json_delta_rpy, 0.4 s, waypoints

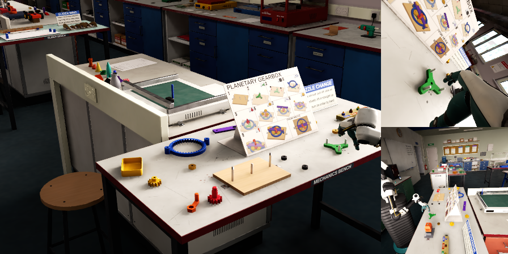R 300 -456 70, -15 -37 -91, 57 -79 23, 92, tips 15 -6 124, 24 100 125, 6 101 125, -10 40 66, -21 39 60. Base. Camera 455 1433 885, 26 -89 -38, -96 -26 -3

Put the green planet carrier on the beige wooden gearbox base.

{"arm": {"position": {"x": 37.1, "y": -34.3, "z": -2.1}, "rotation": {"roll": 18.4, "pitch": -7.2, "yaw": -21.3}, "thumb": {"thumb_x": 0.1, "thumb_y": 0.0, "thumb_z": -0.2}, "index": {"index_x": -0.1, "index_y": 0.3, "index_z": 0.0}, "middle": {"middle_x": 0.0, "middle_y": -0.2, "middle_z": 0.0}, "ring": {"ring_x": -0.1, "ring_y": 0.1, "ring_z": -0.1}, "little": {"little_x": -0.5, "little_y": 0.2, "little_z": -0.1}}, "base": {"forward": 0.1, "left": -0.2, "turn_left": 0.0}}
